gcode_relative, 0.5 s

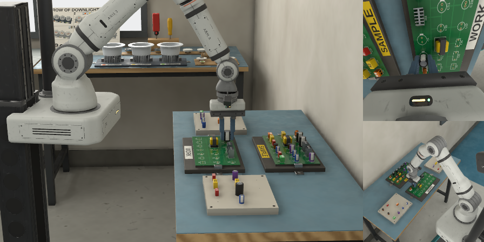R 562 28 45, 1 0 -100, -99 -16 -1, 20. Base. Camera 670 -1866 680, -13 95 -29, 99 13 -1

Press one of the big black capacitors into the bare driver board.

G91 G1 X0.2 Y0.0 Z-6.0 A0.0 B0.0 C0.0 S0.0
